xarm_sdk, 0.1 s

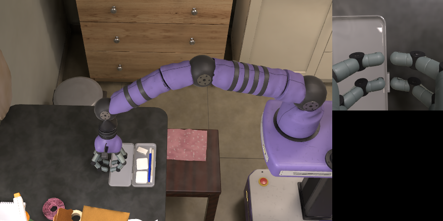R 716 158 10, 0 34 -94, 100 -1 0, 6, tips 18 -11 131, 18 11 131, -18 11 131, -18 -11 130. Camera 514 981 1521, 1 -58 -81, -100 -2 1
arm.set_servo_cartesian([716.4, 157.5, 9.8, 180.0, -20.0, 89.6])
arm.set_gripper_position(41)
arm.move_thumb(18.5, -11.0, 130.9)
arm.move_index(18.4, 11.1, 130.9)
arm.move_middle(-18.4, 10.9, 130.7)
arm.move_ring(-18.4, -11.4, 130.3)

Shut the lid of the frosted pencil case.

arm.set_servo_cartesian([716.3, 158.1, 10.1, 179.9, -20.1, 89.6])
arm.set_gripper_position(0)
arm.move_thumb(18.5, -7.0, 130.9)
arm.move_index(18.4, 6.1, 130.9)
arm.move_middle(-18.4, 5.9, 130.7)
arm.move_ring(-18.4, -6.3, 130.3)
